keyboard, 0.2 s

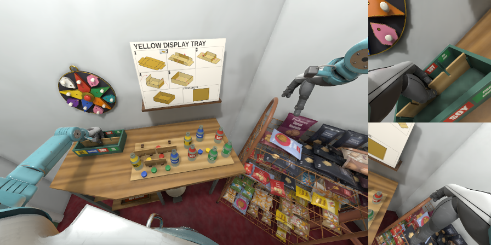R 385 257 366, 0 100 0, 26 0 96, 96, tips 15 -12 123, 21 106 124, 4 106 125. L -504 603 459, -2 100 3, 12 3 -99, 0, tips 15 -38 123, 21 -53 125, 4 -53 125. Base. Camera 652, 0 70 72, 100 0 0

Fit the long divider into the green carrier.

L> f1 thumb -1 2 1 index 0 -1 1
